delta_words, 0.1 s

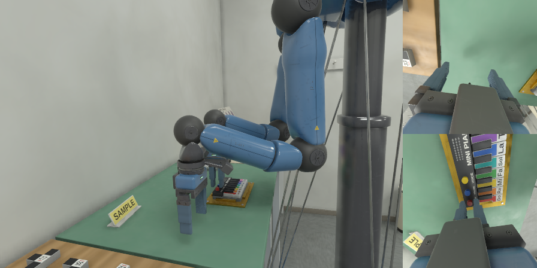R 42 300 827, 0 100 0, 95 0 -32, 19. L -33 299 579, 0 100 0, 33 0 94, 94. Base. Camera 1161, -1 15 99, 100 5 0

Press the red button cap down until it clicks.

R right 0 tipaway 0 close 17 B500500500
